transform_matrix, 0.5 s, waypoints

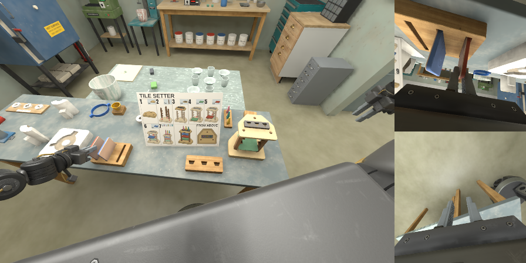R 323 -819 234, 1 1 -100, -85 53 0, 30. L 555 403 98, 72 -27 -64, 35 94 0, 9. Base. Camera 121 -19 672, 56 -15 -81, -25 -97 0
right matrix: -0.531 -0.847 0.012 0.323 -0.847 0.531 0.011 -0.819 -0.016 -0.004 -1.000 0.234; gripper: 0.030
left matrix: -0.601 0.348 0.719 0.555 0.222 0.937 -0.268 0.403 -0.768 -0.001 -0.641 0.098; gripper: 0.009
base: 0.000 0.000 0.000

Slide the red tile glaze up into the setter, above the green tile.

right matrix: -0.531 -0.847 0.012 0.323 -0.847 0.531 0.011 -0.820 -0.016 -0.004 -1.000 0.234
left matrix: -0.598 0.356 0.718 0.554 0.234 0.934 -0.268 0.400 -0.766 0.007 -0.642 0.193; gripper: 0.007
